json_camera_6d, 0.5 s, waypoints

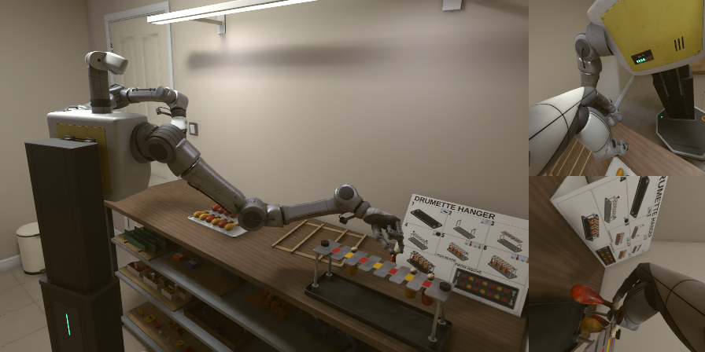R 419 236 1096, 18 79 -59, 98 -7 19, 6, tips 16 36 134, 17 67 135, 7 49 67, -11 46 61. L -377 -108 1482, -2 96 27, -27 -27 93, 35, tips 14 -25 134, 25 -77 136, 7 -76 135, -11 -44 71. Base. Camera 691, 2 -96 -27
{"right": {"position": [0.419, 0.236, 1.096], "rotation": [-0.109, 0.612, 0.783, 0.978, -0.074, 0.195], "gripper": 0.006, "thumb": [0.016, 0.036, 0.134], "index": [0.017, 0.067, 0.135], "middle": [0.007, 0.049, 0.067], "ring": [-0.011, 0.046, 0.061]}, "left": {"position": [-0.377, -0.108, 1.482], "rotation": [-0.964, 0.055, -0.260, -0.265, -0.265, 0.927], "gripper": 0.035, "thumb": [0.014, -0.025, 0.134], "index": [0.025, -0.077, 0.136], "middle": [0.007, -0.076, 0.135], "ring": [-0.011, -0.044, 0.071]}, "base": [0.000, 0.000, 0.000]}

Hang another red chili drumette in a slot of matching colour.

{"right": {"position": [0.420, 0.246, 1.053], "rotation": [-0.059, 0.589, 0.806, 0.998, 0.004, 0.070], "gripper": 0.000, "thumb": [0.017, 0.043, 0.132], "index": [0.017, 0.062, 0.134], "middle": [0.007, 0.049, 0.068], "ring": [-0.011, 0.045, 0.061]}, "left": {"position": [-0.378, -0.108, 1.481], "rotation": [-0.964, 0.055, -0.260, -0.265, -0.264, 0.927], "gripper": 0.035, "thumb": [0.014, -0.025, 0.134], "index": [0.025, -0.077, 0.136], "middle": [0.007, -0.076, 0.135], "ring": [-0.011, -0.043, 0.070]}, "base": [0.000, 0.000, 0.000]}
